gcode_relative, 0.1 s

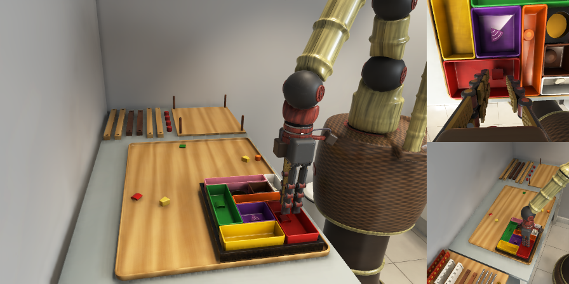R 336 457 933, 0 0 -100, 33 -94 0, 30. Base. Camera 422 1164 1379, 13 -91 -39, -99 -15 3

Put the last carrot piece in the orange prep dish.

G91 G1 X3.4 Y-14.5 Z6.8 A-0.1 B0.4 C0.0 S33.9
